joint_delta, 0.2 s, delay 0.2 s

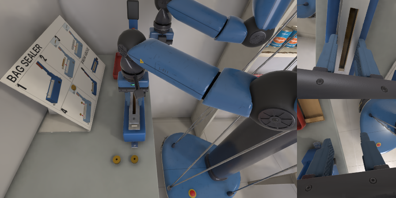R joints 23 -15 120 0 -105 -113, 319 -317 146, 0 0 -100, -100 1 0, 46. L joints -41 17 76 0 -93 -50, 431 -86 105, 0 0 -100, 100 -1 0, 31. Torso joints 820. Base. Camera 423 260 518, -8 -65 -76, -100 7 5

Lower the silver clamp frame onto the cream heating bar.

L499501483500517501469 B500500500
